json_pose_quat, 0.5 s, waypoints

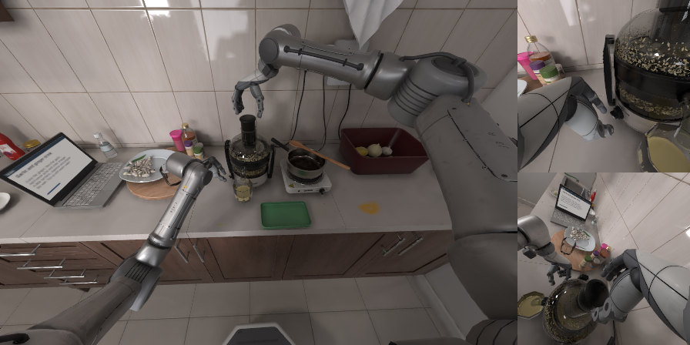R 743 2 332, 1 1 -100, 51 86 1, 68, tips 12 9 134, 24 93 136, 6 93 136, -11 93 131. L 699 123 63, 7 -49 -87, -99 -15 0, 14, tips 15 -29 134, 16 -72 136, 6 -47 80, -11 -44 71. Base. Head -3 43. Camera 141 -4 599, 73 -4 -68, -5 -100 0
{"right": {"position": [0.743, 0.002, 0.332], "rotation": [0.003, 0.264, 0.964, 0.004], "gripper": 0.068, "thumb": [0.012, 0.009, 0.134], "index": [0.024, 0.093, 0.136], "middle": [0.006, 0.093, 0.136], "ring": [-0.011, 0.093, 0.131]}, "left": {"position": [0.699, 0.123, 0.063], "rotation": [0.170, 0.733, -0.629, 0.195], "gripper": 0.014, "thumb": [0.015, -0.029, 0.134], "index": [0.016, -0.072, 0.136], "middle": [0.006, -0.047, 0.080], "ring": [-0.011, -0.044, 0.071]}, "base": [0.000, 0.000, 0.000], "head": [-0.051, 0.749]}

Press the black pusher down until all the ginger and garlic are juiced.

{"right": {"position": [0.716, -0.028, 0.333], "rotation": [-0.001, 0.264, 0.964, -0.001], "thumb": [0.011, 0.009, 0.134], "middle": [0.006, 0.094, 0.136]}, "left": {"position": [0.698, 0.123, 0.063], "gripper": 0.015, "middle": [0.006, -0.047, 0.081], "ring": [-0.011, -0.044, 0.072]}}
